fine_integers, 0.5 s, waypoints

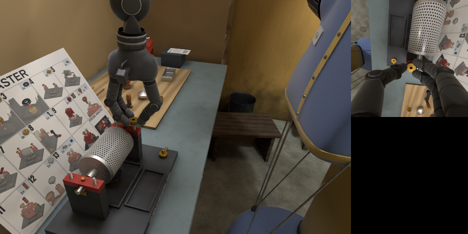R 601 190 960, 3 0 -100, 100 -2 3, 12, tips 0 -17 177, 15 17 177, -15 18 178. Camera 420 673 1293, 13 -83 -55, -98 -18 3
60052,18978,96008,22253,21853,377,1210,0,-1721,17695,1517,1715,17721,-1517,1763,17758

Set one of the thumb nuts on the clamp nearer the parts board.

60010,18974,95593,22251,21842,379,0,0,-1074,17481,1517,1273,17572,-1517,1108,17549
